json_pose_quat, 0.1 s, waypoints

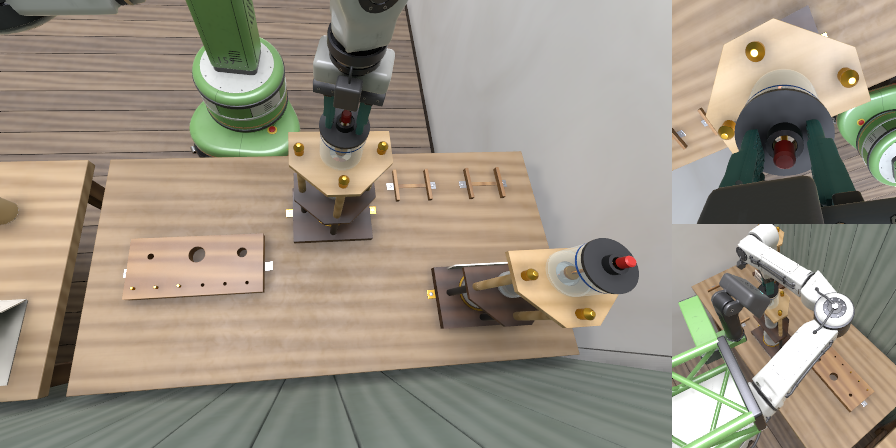R 655 447 1140, 0 0 -100, -13 -99 0, 38. Base. Camera 964 424 1541, -31 4 -95, -7 100 7
{"arm": {"position": [0.655, 0.447, 1.140], "rotation": [0.001, -0.998, 0.065, 0.001], "gripper": 0.038}, "base": [0.000, 0.000, 0.000]}

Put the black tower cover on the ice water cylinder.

{"arm": {"position": [0.655, 0.446, 1.141], "rotation": [0.002, -0.998, 0.064, -0.003], "gripper": 0.042}}
